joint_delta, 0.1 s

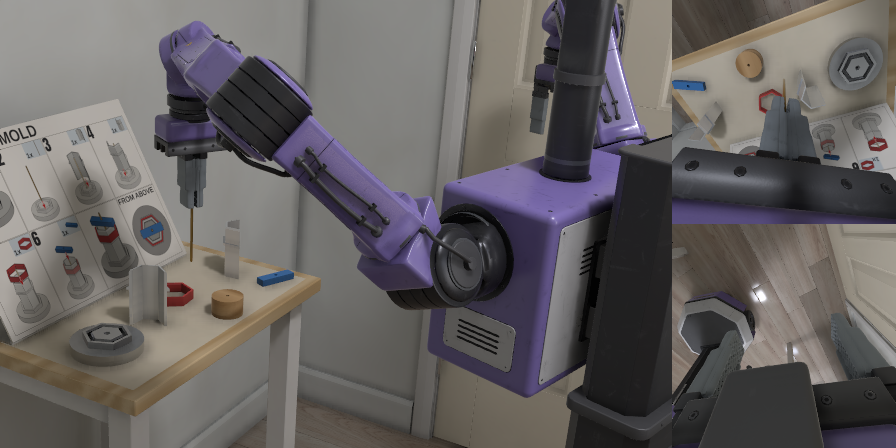R joints 152 6 -53 81 47 -93 -28, 416 -569 214, 0 0 -100, 0 -100 0, 94. L joints 157 43 33 98 -16 -103 49, 484 288 204, 1 -1 -100, 22 98 -1, 3. Torso joints 586. Base. Camera -564 1094 648, 64 -69 -34, -71 -70 6

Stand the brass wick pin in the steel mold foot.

R500499500500500500500500 L533537425454493467558497 B500500500
